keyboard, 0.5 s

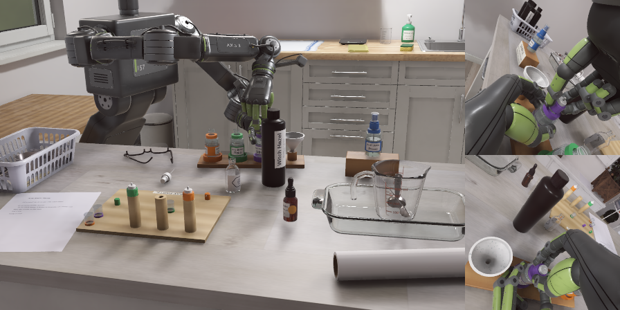R 72 411 1418, 0 100 -1, -30 -1 -95, 13, tips 14 31 125, 24 58 126, 6 62 125, -10 41 57, -21 41 52. L 71 448 1421, -17 25 -95, -98 1 18, 32, tips 15 -23 125, 24 -70 125, 6 -70 125, -10 -43 56, -22 -41 51. Base. Camera 512, -1 32 95, 100 3 0

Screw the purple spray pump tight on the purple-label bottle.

R> w1 e7 x13 thumb 1 0 0 ring -1 1 -1 L> x14
